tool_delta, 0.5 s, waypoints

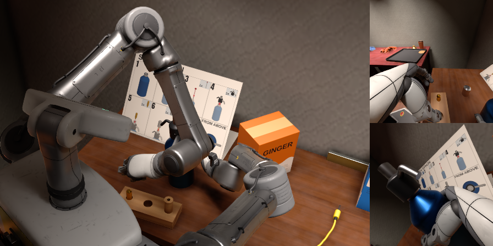R -8 1087 1150, -95 26 16, 16 -1 99, 72, tips 11 4 133, 25 95 135, 8 89 137, -10 96 132. L -87 1011 989, 2 87 49, 100 -1 -4, 72, tips 11 -7 133, 26 -95 135, 7 -95 135, -11 -43 71. Base. Camera 1212, 2 64 77, 100 -3 0

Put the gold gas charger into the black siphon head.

R501500499500499500485t490527498i499479501m499479494r499495500 L468444572503517497501t500500500i500500500r500500500 B500500500
